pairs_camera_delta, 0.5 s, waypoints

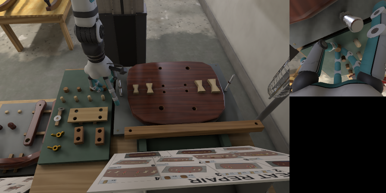R -167 -42 741, -1 61 79, -96 22 -18, 14, tips 0 -15 146, 106 -34 135, 9 13 146, -9 12 146, -105 -34 136. Base. Camera 1435, 1 -61 -79

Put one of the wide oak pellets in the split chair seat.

position x=+0 y=-7 z=-10 grip=-14 thumb thumb_x=+0 thumb_y=+11 thumb_z=-6 index index_x=-13 index_y=+4 index_z=+8 middle middle_x=-5 middle_y=-7 middle_z=-4 ring ring_x=+5 ring_y=-7 ring_z=-5 little little_x=+7 little_y=+2 little_z=+4 | base forward=+0 left=+0 turn_left=+0.0
